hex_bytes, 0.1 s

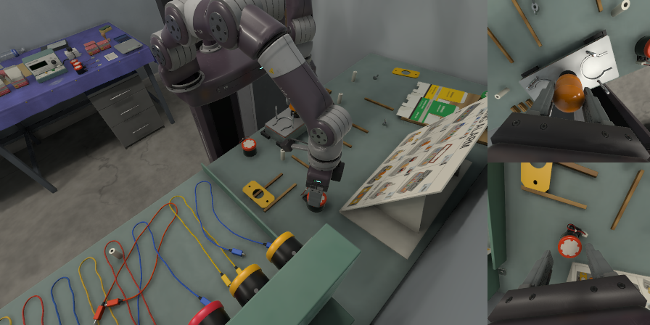R 123 543 349, 1 100 1, 40 -1 92, 63. L 120 500 699, 0 100 1, -100 0 -5, 52. Base. Camera 618, -10 75 65, 99 13 0

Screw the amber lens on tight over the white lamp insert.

8008008008008008005458017FD85B80D7F27FE8DA800800800
